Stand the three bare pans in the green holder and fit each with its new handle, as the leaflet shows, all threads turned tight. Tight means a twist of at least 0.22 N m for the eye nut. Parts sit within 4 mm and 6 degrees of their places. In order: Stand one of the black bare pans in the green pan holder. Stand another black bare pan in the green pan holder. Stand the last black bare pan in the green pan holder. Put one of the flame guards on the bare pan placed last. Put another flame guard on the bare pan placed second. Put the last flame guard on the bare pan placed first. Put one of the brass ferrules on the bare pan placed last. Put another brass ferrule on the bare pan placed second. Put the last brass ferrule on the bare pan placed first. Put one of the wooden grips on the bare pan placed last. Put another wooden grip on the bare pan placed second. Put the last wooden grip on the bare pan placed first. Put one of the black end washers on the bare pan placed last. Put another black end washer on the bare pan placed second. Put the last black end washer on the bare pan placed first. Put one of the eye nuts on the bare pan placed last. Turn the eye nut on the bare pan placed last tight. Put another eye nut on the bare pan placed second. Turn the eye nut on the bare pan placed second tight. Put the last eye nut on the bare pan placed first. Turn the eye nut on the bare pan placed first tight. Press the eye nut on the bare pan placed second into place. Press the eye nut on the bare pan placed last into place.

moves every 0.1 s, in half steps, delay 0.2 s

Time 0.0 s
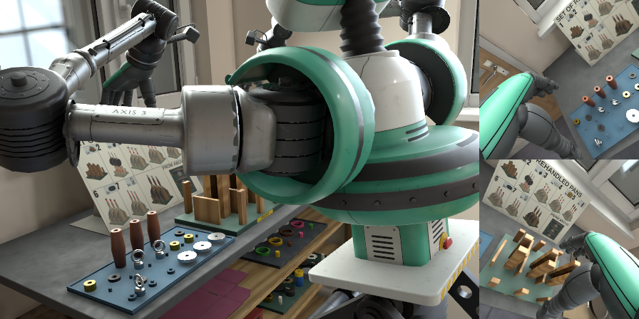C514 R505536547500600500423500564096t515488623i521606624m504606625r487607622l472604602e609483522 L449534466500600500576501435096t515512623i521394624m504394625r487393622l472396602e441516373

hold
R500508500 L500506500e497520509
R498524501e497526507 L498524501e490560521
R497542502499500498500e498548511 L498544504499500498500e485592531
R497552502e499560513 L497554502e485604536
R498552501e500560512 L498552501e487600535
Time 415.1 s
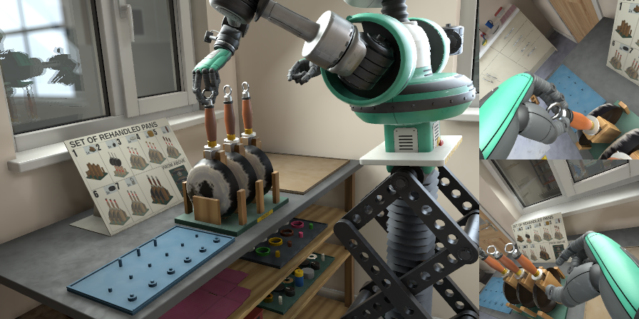C514 R547526619450548427417499556021t514522625i515572626m506543574r490540566l478539559e675504632 L477533551500600500574500568013t515466623i524440625m505437625r490460559l479460554e502473484

L500500500502586499500r499499498e505510423
L501500497502608499500
L502500496501612502500
L502500499503614501500r500498499e512550394
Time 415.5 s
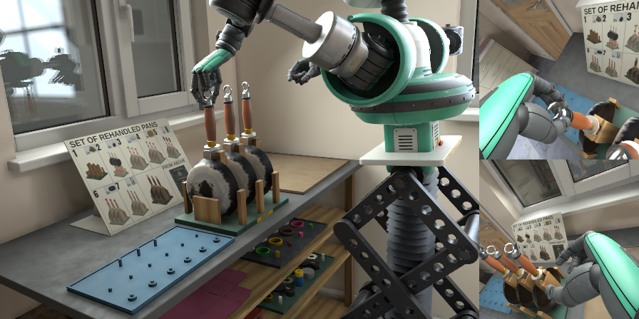C514 R547527619450547427417500556021t514522625i515572626m506543574r490540566l478539559e675504632 L477533551500600500595500532012t517466623i524440625m505438625r490459557l478459551e502474476

L500500500502614499500
L500500500502614499500
L500500500503614501500
L499500498503610501500e513540458
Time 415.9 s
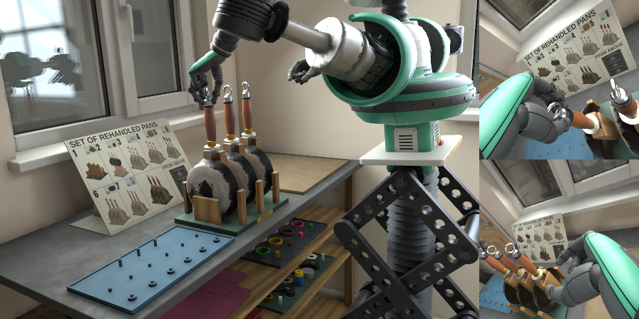C514 R547526619450548427417499556021t514522625i515572626m506543574r490540566l478539559e675504632 L477533551501600500588499453012t517466623i524440625m505438625r490457556l478459551e504484455

L499498498503604501500
L497498499502602499500t498485495m501507497
L498498501502604499500
L498498501502606499500
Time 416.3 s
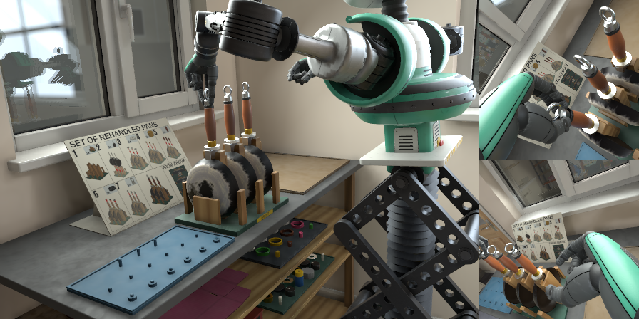C514 R547526619450548427417499556021t514522625i515572626m506543574r490540566l478539559e675504632 L477533551499600499530500404012t517466623i524440625m505438625r490457556l478459551e506493446

L498498501501610497500
L501498502501614497500t499493498i499503499m500503499
L502498503501614497500t500501500i500499500m499500500
L502498503501586497500m500499500
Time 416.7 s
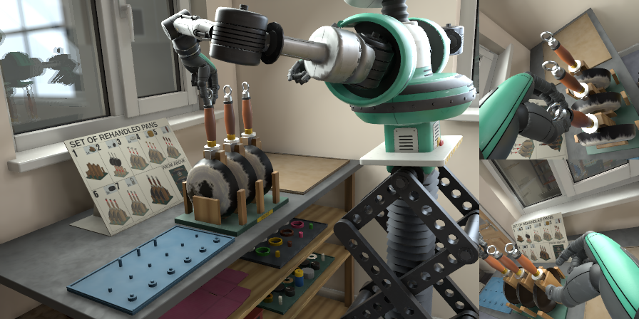C514 R547526619450548427417499556021t514522625i515572626m506543574r490540566l478539559e675504632 L477533550499600499454499411013t517467624i524440625m506438625r490457556l478459551e501495454

L501498502501542497500t499501500i500499500m500498500
L500498500500484500500t499501500i500498500m500497500
L502500499498432501500t499503500i500497500m500496500e520498442
L501500497497400499500t499503500i500497500
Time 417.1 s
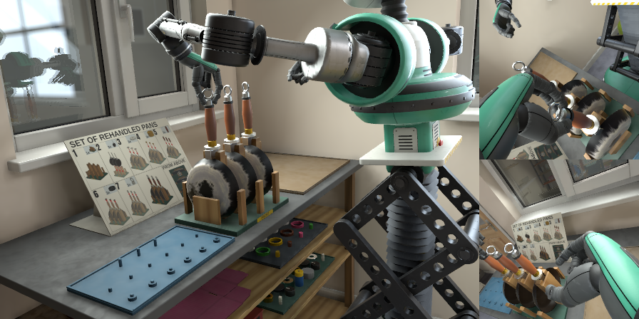C514 R547526619450548427417500556021t514522625i515572626m506543574r490540566l478539559e675504632 L477533551500600500419500442017t518470624i524438625m506436625r490457556l478459551e495496468

L501498497499392498500m500499500e536498419
L502498499502392499500i500498500r500501501l500501501
L503498501503394501500i500498500m500499500r500501502l500502502
L501500502500396500500t499501500r500502506l501502505
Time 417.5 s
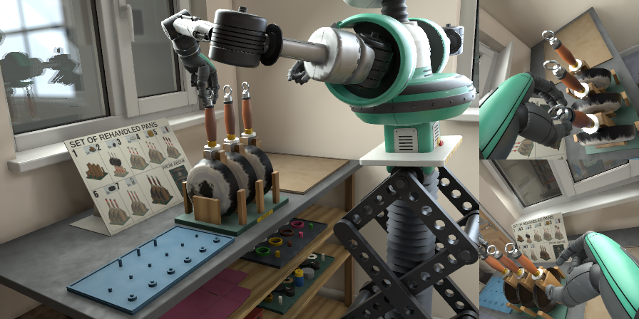C514 R547526619450548427417499556021t514522625i515572626m506543574r490540566l478539559e675504632 L477533550500600499475499403023t517472624i524434625m506433625r490457556l478459551e500496455

L501500502500396500500e515484483
L501500502500394500500t499501500r500501504
L501500502500392500500r500500502l500500502
L500500500498392501500r500500502e487452546
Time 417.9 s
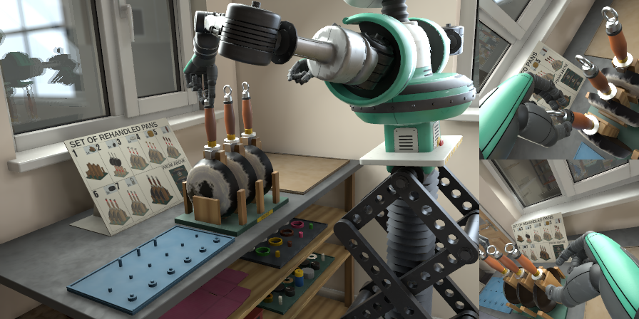C514 R547526619450548427417500556021t514522625i515572626m506543574r490540566l478539559e675504632 L477533551501600500548500412026t516473624i524433625m506432625r490459561l479461556e505495446

L500498500498390501500r500500502l500500502
L498498501497390502500r500500502
L498500501497390502500r500500502l500500502e483444599
L500500500497390499500
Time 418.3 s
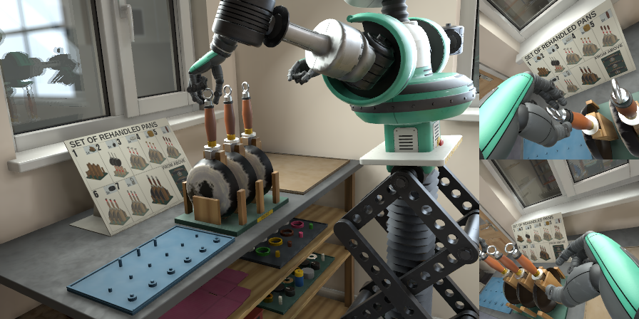C514 R547526619450548427417499556021t514522625i515572626m506543574r490540566l478539559e675504632 L477532551501600502596500472026t515474624i524433625m506432625r490459564l478461558e503486454

L500500500497390499500
L503500501497390499500e501464604
L503500501497390499500r500501501e518452601
L502496499497390499500e519462592
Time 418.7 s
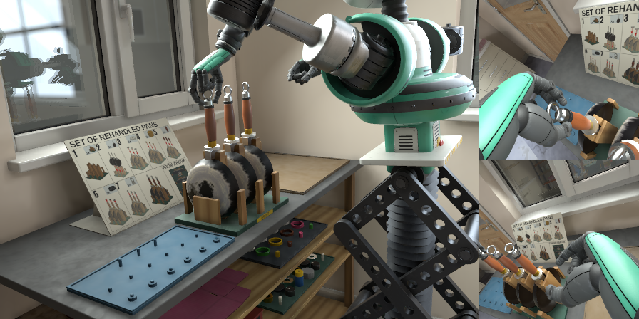C514 R547526619450548427417500556021t514522625i515572626m506543574r490540566l478539559e675504632 L477533551500600502588499548026t515474624i524433625m506432625r490459565l478461560e501478474

L500496500496390498500e520476585
L500498500497412499500
L500500500498454501500
hold
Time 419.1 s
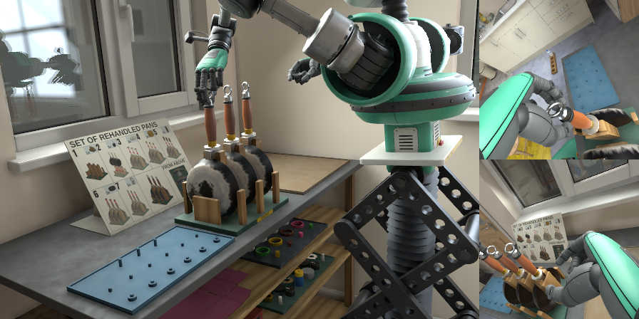C514 R547526619450548427417499556021t514522625i515572626m506543574r490540566l478539559e675504632 L477533551499600501528500596026t515474624i524433625m506432625r490460566l478461560e504470493

hold
hold
hold
hold
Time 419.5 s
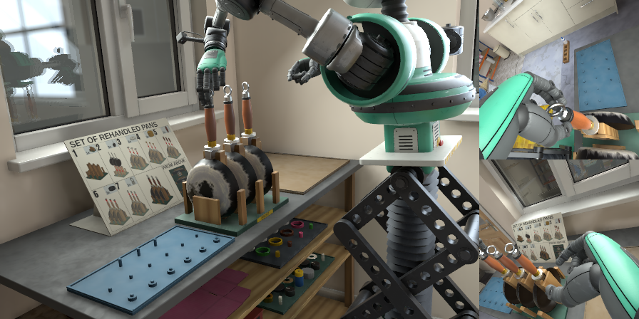C514 R547526619450548427417499556021t514522625i515572626m506543574r490540566l478539559e675504632 L477533551499600500516500599026t515474624i524433625m506432625r490460566l478461560e505470497

hold
L500500500
L500500500
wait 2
L499490498501494497500e507490503
L501482497502488496500t500498500i500503500m500502500e509486503
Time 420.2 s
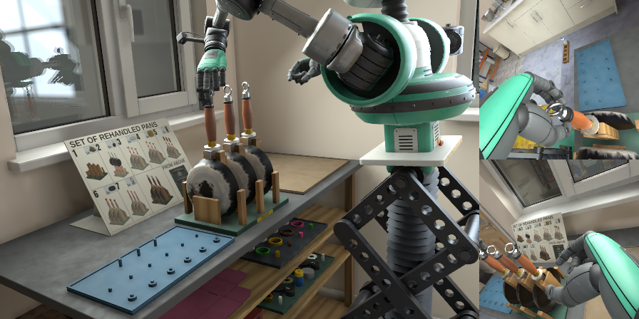C514 R547526619450548427417499556021t514522625i515572626m506543574r490540566l478539559e675504632 L477533551499600500516500599026t515474624i524433625m506432625r490460566l478461560e505471497

L501476497502486496500i500502500m500501500r500500499e508488502
L501478497502486496500t500491498i499505499m500504499r500499498l501500498
L499484498t499497500i500504500m500503500r500499500l501500500
Lt499498501i500504500m500504501r500500501
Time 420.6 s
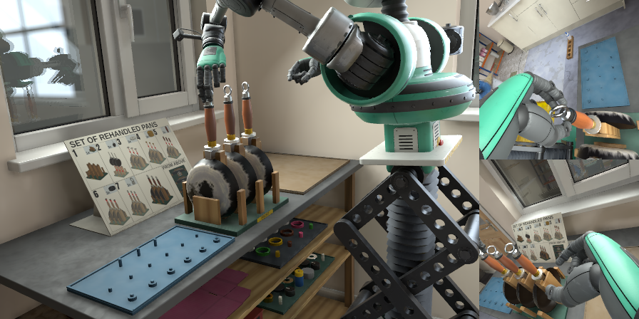C514 R547526619450548427417500556021t514522625i515572626m506543574r490540566l478539559e675504632 L477530551501600501510499600023t516472624i524435625m506434625r490460566l478461560e506469497

Lt500500501i500504500m500503501l500500501
Lt500497500i500505500m500504500
L502500499t500495500i500504500m500505500
Li500504500m500505500
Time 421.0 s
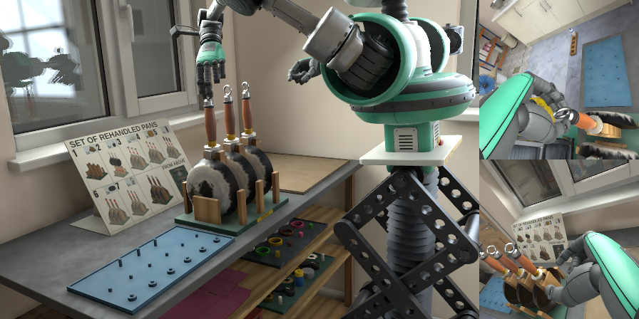C514 R547526619450548427417500556021t514522625i515572626m506543574r490540566l478539559e675504632 L477528550502600502506498600015t515468624i524440625m506438625r490460566l479461560e506468497

Lt500496500i500505500m500505500
Lt500496500i500505500m500505500
Lt500496500i500505500m500505500
Lt500496500m500505500
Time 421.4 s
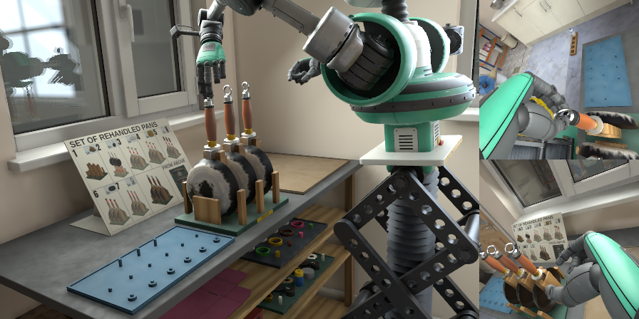C514 R547526619450548427417499556021t514522625i515572626m506543574r490540566l478539559e675504632 L477528550502600502506498600004t515463624i524445625m506444625r490460566l479461560e506468497

Lm500501499
Lt501488495i498506497m500505496r500500498l500500498
Lt503477490i497511495m499510494r500500497
Lt503473486i496514493m499513492r500500497l501500497
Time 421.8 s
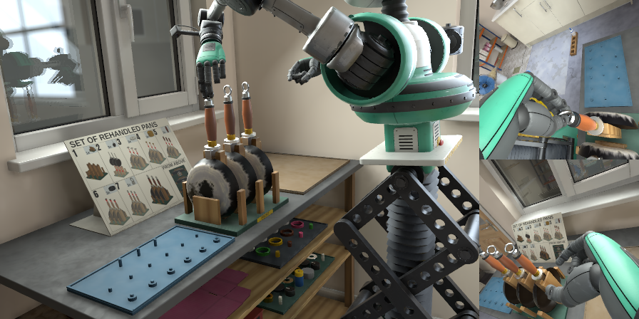C514 R547526619450548427417499556021t514522625i515572626m506543574r490540566l478539559e675504632 L477528550502600502506498600000t515460625i524449626m506447625r490460566l479461560e506468497

L500498500500504500500r500500497
L500498500501532502500t503475488m500513493r500500497l501499497
L499498498503562501500r500500497
L499498498503576501500t502478490i495511495m502512494r500500497l500500498
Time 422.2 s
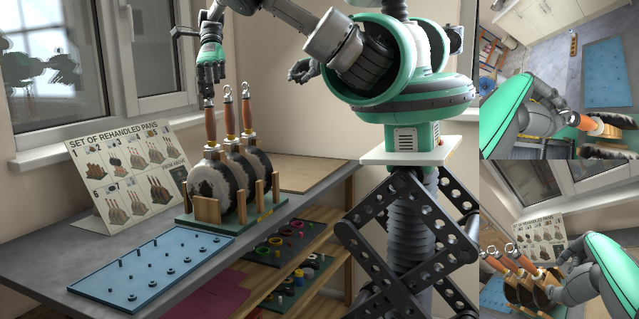C514 R547526619450548427417500556021t514522625i515572626m506543574r490540566l478539559e675504632 L477528550502600501509499600000t516457623i525451625m503448624r490460562l479461556e506468497

L500498500504580502500t501479491i495510496m502510495r500500497l500500498e507486448
L500498500504580502500t500481492i497510496m501509496l500500498
L501498497503578501500t501480491i498511495r500499498l500499498
L499500498503568501500t501477489i498512494m498509495
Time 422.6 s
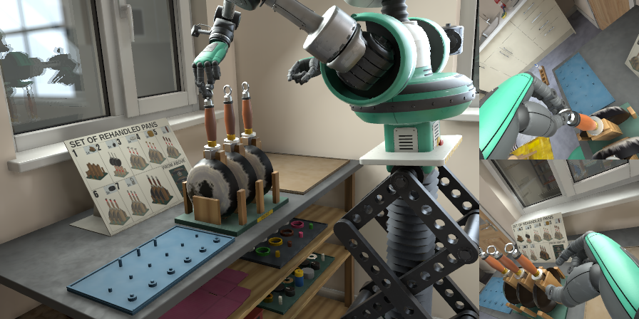C514 R547526619450548427417500556021t514522625i515572626m506543574r490540566l478539559e675504632 L477528550502600501560498580000t516458623i522449625m507450624r490460559l479460553e507466489

L500498500503556501500t501475488i496512494m497510494l500499499e503506450
L500498500503548501500t501474487i496513494m497511494r499499499l500499499
L500498500502546499500t502474487
L500498500502548499500i498514494m502511494r499499499l500499499
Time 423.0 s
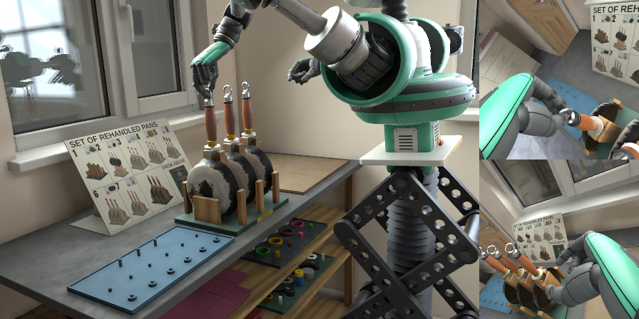C514 R547526619450548427417500556021t514522625i515572626m506543574r490540566l478539559e675504632 L477528550502600501590498544000t515458623i522450625m505450624r491459557l479459552e507467477

L499500498503548501500t502477489i499513494m503510494r500499499
L501500497501548502500t501482492i501511495m503507496r500498499e492538451
L501500497501548502500t502481492
L499500498502548499500t500479491
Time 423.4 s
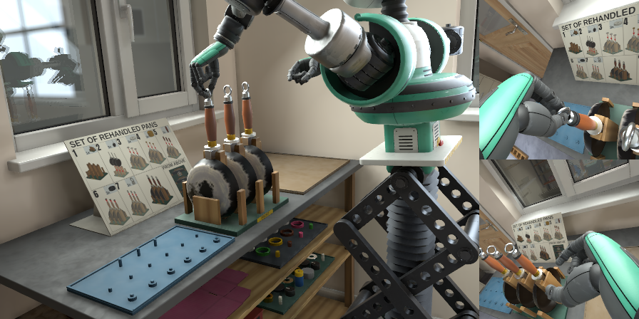C514 R547526619450548427417499556021t514522625i515572626m506543574r490540566l478539559e675504632 L477528550501600501599498510000t516458623i522449625m505450624r490458556l478458551e506471467

L498500501502548499500t500476489i496511495m499509495
L500500500502548499500t500473487i495513495m499510495
L500500500502548499500i496514494
L500500500503548501500t501473486i497515493m498509495e508526464
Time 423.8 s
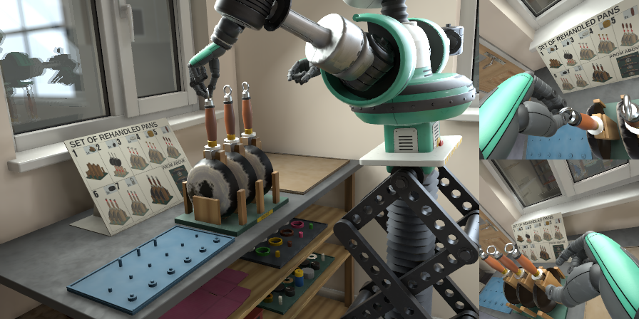C514 R547526619450548427417499556021t514522625i515572626m506543574r490540566l478539559e675504632 L476528550501600501597499476000t517458624i523450625m507450624r490457556l478458551e506478458

L499500498503548501500t500472486
L500498500502548499500i493512494m497509495
L502498499502546499500i492513494
L502498499502536499500m497508496
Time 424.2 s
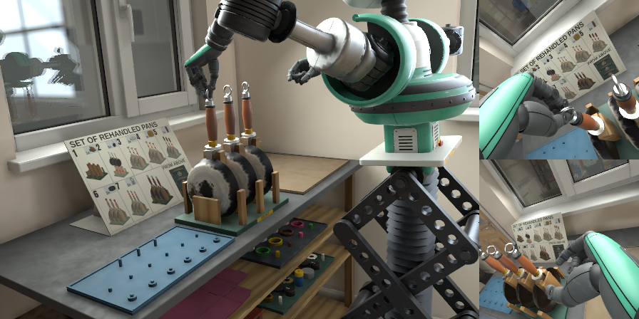C514 R547526619450548427417500556021t514522625i515572626m506543574r490540566l478539559e675504632 L476528550500600501583500444000t520459624i527451625m508451624r490457556l478458551e507484451

L499500498501524497500
L499500498499518498500t503476489i503514494m499508496
L497500499500516500500t504474487i503515493m500509495
L498500501500516500500t503473487i500517493
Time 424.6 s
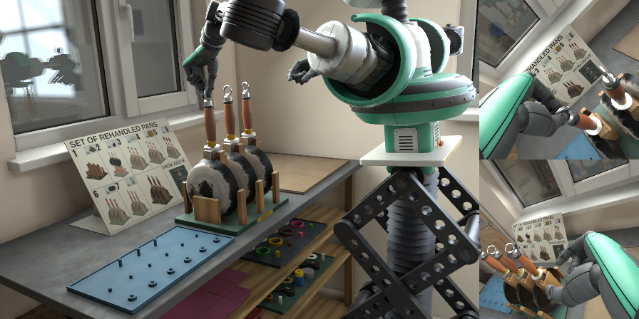C514 R547526619450548427417499556021t514522625i515572626m506543574r490540566l478539559e675504632 L477528550501600501568500427000t515458624i517449625m505451624r490457556l478458551e507488447

L500500500502518499500t498472486i495518492m499507496
L502500499502530499500m498506497
L502500499500540500500m498505497e501506494
L500500500500534500500
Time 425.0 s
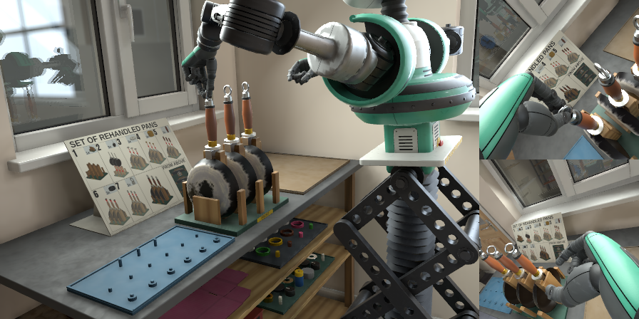C514 R547526619450548427417500556021t514522625i515572626m506543574r490540566l478539559e675504632 L476528550501600501558501419000t520458624i522448626m507452624r490457556l478458551e507490446

L500500500502524499500
L500500500502518499500t496472486m499502499
L500500500500518500500
L500500500501518502500t494473486m500501500
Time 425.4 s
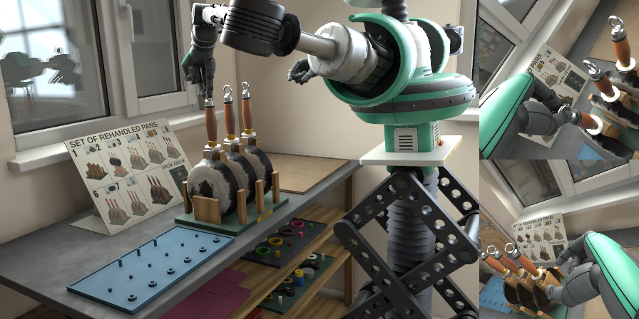C514 R547526619450548427417500556021t514522625i515572626m506543574r490540566l478539559e675504632 L476528550502600501539501408000t522457624i521447626m506454623r490457556l478458551e507491446

L500500500501518502500
L500500500500518500500t492473486i498520491
L500500500500518500500
L500500500500518500500m500500501
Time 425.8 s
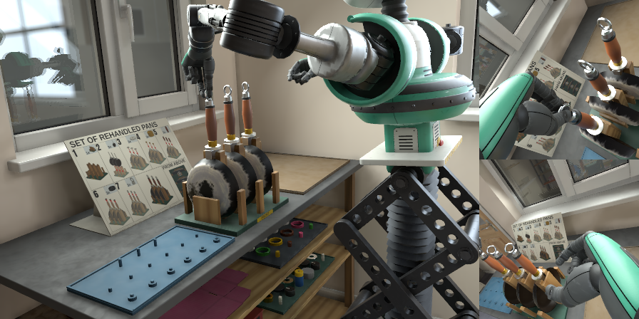C514 R547526619450548427417499556021t514522625i515572626m506543574r490540566l478539559e675504632 L476528550501600502528501404000t523457624i521446626m506454623r490457556l478458551e507492446

L500500500500518500500
L500500500500518500500t490474486i497521490
L500500500500500500500
Lt491475487i497521491m499507494
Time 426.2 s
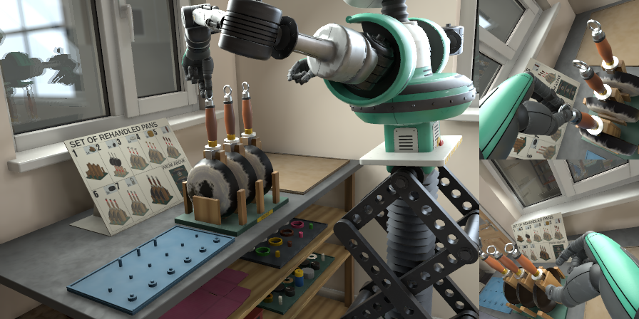C514 R547526619450548427417499556021t514522625i515572626m506543574r490540566l478539559e675504632 L476528550501600502517501402000t523457623i521446627m506454624r490457556l478458551e506492447

Lt491475487i496520491m499509493
Lt490475488i495521491m500505496
hold
Lt489475487i496521490m500503498
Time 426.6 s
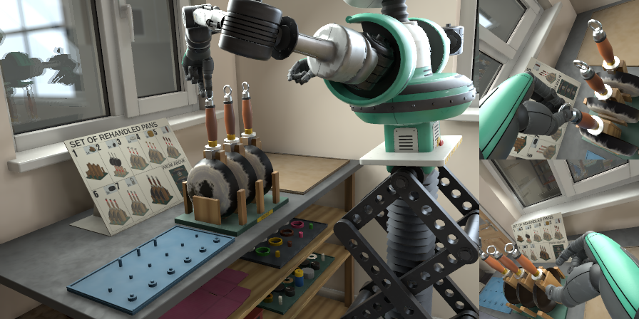C514 R547526619450548427417499556021t514522625i515572626m506543574r490540566l478539559e675504632 L476528550501600502520502402000t523456623i522446627m505456622r490457556l478458551e506492447

L504498499499486498500i494522490m500499501
L506498501499458498500
L505500504500438500500t487474486i495523489
L504500507500432500500t496474487i495523489m499502500
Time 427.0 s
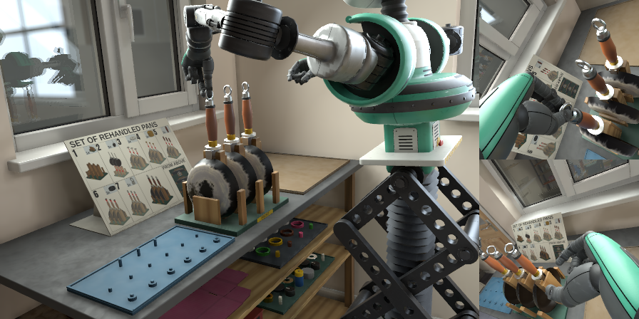C514 R547526619450548427417500556021t514522625i515572626m506543574r490540566l478539559e675504632 L476528550501600502528501404000t524456623i523447626m506456621r490457556l478458551e506492447

L505500508500450500500i495522489m499503499e502472513
L508500512499476498500m499506497e499478513
L507498510m500509494
L505498508m500510494
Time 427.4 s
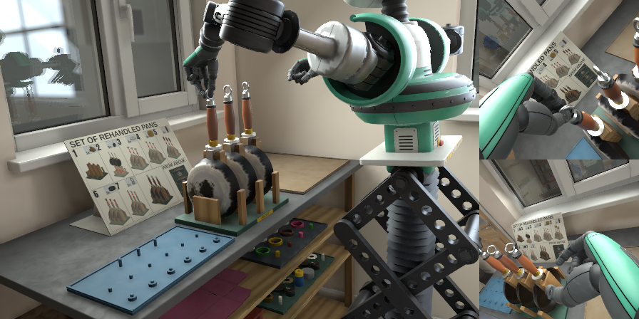C514 R547526619450548427417499556021t514522625i515572626m506543574r490540566l478539559e675504632 L477528551499600502562502422000t522457624i524449626m505452624r490457556l478458551e507489447

Li494521489
Li496516493m499510495
L503498501t499472486m497509495
L498498494
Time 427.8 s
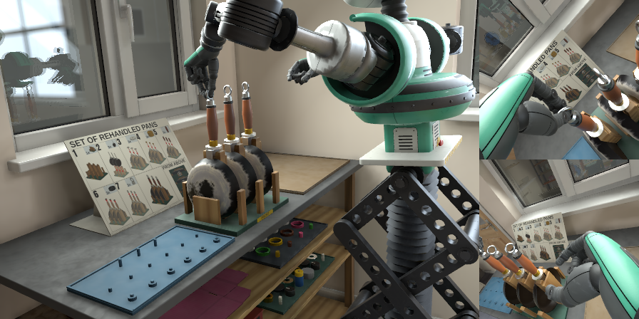C514 R546526619450548427417500556021t514522625i515572626m506543574r490540566l478539559e675504632 L477528552500600502563501423000t520458624i523449626m508451624r490457556l478458551e506488448

L496498493m499511494
L497498495m500512493
hold
Lm499511494
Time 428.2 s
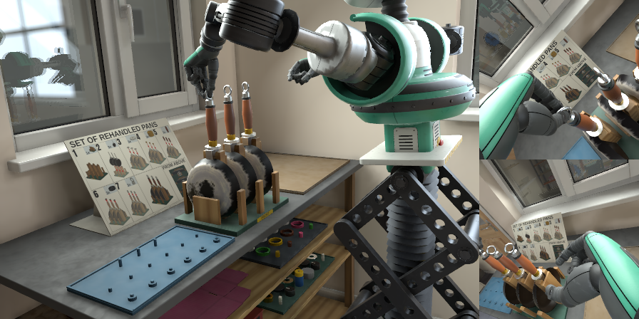C514 R547526619450548427417500556021t514522625i515572626m506543574r490540566l478539559e675504632 L477528551500600502563501422000t518457624i517448626m505450625r490457556l478458551e507488448

Lm497512493
hold
hold
hold
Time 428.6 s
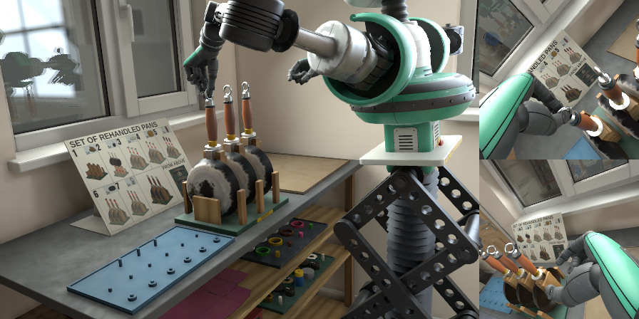C514 R547526619450548427417500556021t514522625i515572626m506543574r490540566l478539559e675504632 L477528551500600502563501422000t519457624i517448626m507450625r490457556l478458551e507489447

L502496499
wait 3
L498496501501498502500
L499496503501496502500
hold
Lt500479490i502516493m498510494
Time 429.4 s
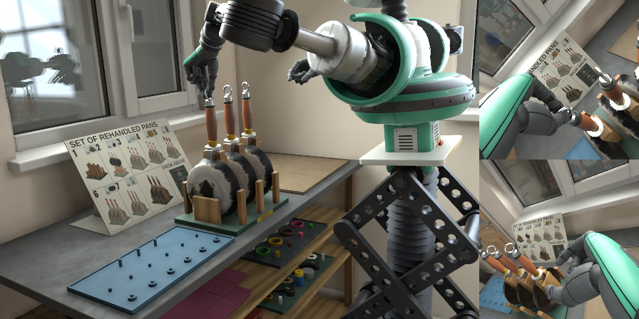C514 R547526619450548427417500556021t514522625i515572626m506543574r490540566l478539559e675504632 L477528551499600502564502423000t519457624i518448626m507450625r490457556l478458551e507489447

Lt500493497i501505498m499503498
Lt500501500i500498500m500498500r500501501l500500501
Lt498506500i501495499m500492500r500502504l500502504
Lt497512500i501487500m501487501r500501503l501503504
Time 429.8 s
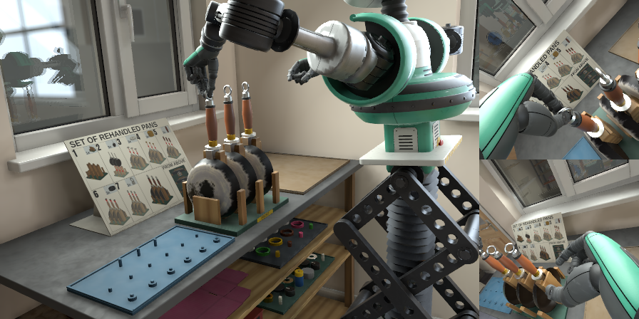C514 R547526619450548427417500556021t514522625i515572626m506543574r490540566l478539559e675504632 L477528552499600502564502423000t519459624i518449626m507450625r490457556l478458551e507488447

Lt497517500i502487500m501484501r500501506l500501503
Lt498516500i503484501m500486500l500500502
Lt499509500i503489500m500491499
Li502492500m499496500r500500502l501500502
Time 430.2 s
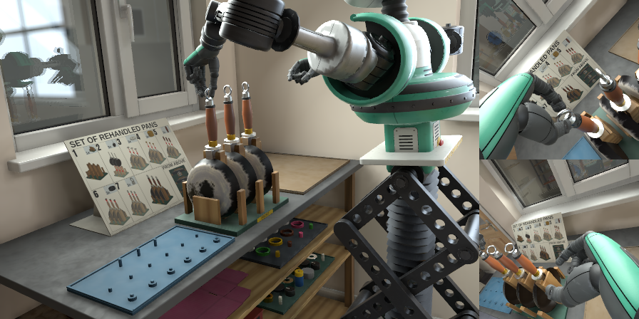C514 R547526619450548427417499556021t514522625i515572626m506543574r490540566l478539559e675504632 L477527552499600502564502424023t516473624i520437625m508433626r490459561l478460555e507488448

Li502497500m499498500r500500502
Lr500500502l500500502
L500500500l500500502
Lr500501501
Lr500501501
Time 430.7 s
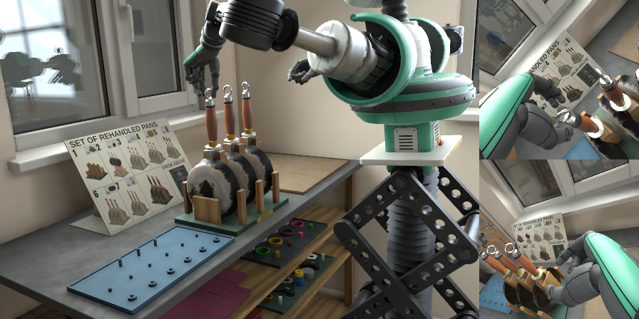C514 R547526619450548427417499556021t514522625i515572626m506543574r490540566l478539559e675504632 L477528551499600502564502424037t515479624i523427625m507427625r490459565l478460558e507488448

hold
Ll501501501
hold
L500496500
L502484503
L505468508t500503500i500497500m500497500
L520456527
L536454548497502499500i500497500
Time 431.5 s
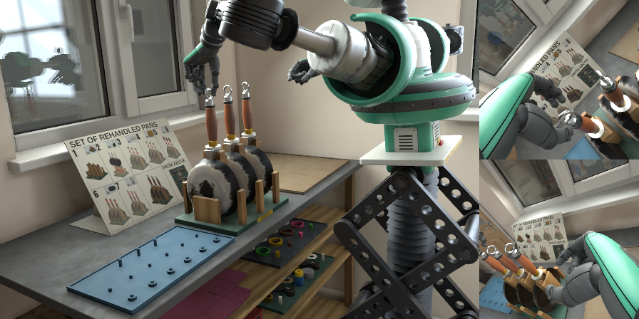C514 R547526619450548427417500556021t514522625i515572626m506543574r490540566l478539559e675504632 L477526552499600502564502424037t515479624i523427625m507427625r490460566l479461560e507488448

L546466563e494448557
L548482567497502499500
L538492554498500501500
L526496536
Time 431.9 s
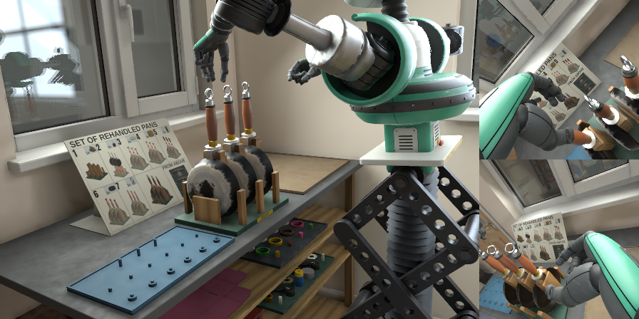C514 R547526619450548427417500556021t514522625i515572626m506543574r490540566l478539559e675504632 L485518562499600501564501423043t515482624i524424625m507424625r490460566l479461560e505480456

L515498519500500500500
L508498509
L503500505
hold
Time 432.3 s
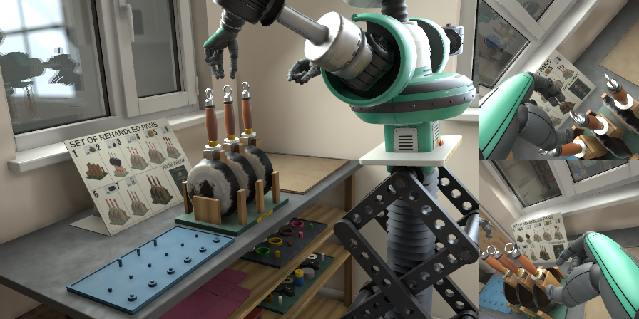C514 R547526619450548427417500556021t514522625i515572626m506543574r490540566l478539559e675504632 L490517569499600499564500423043t515482624i524424625m507424625r490460566l479461560e505475464

hold
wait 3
L502510499
L502522499502502499500
L502536499503502498500
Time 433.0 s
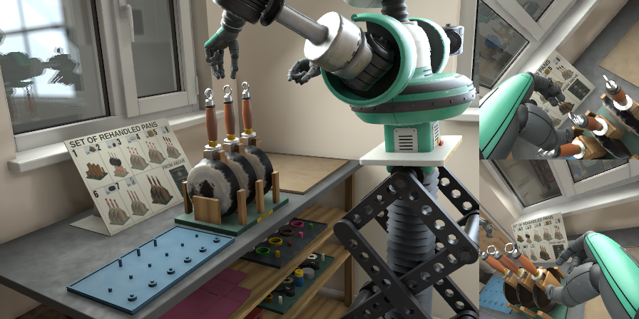C514 R547526619450548427417499556021t514522625i515572626m506543574r490540566l478539559e675504632 L490517570499600500564500423043t515482624i524424625m507424625r490460566l479461560e505475465

L502546499e496512493
L502550499e496508498
L503546501
L501536502
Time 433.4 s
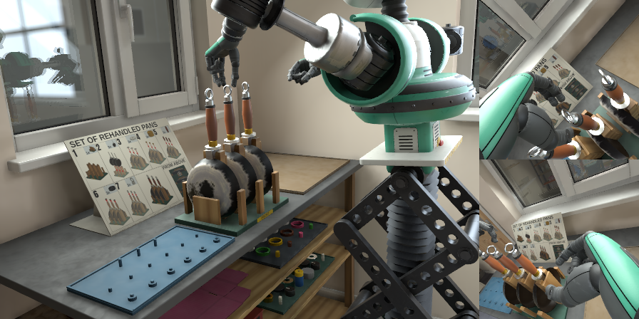C514 R547526619450548427417500556021t514522625i515572626m506543574r490540566l478539559e675504632 L490524569500600501563501422043t515482624i524424625m507424625r490460566l479461560e504477464

L500524500
L499510498
hold
hold
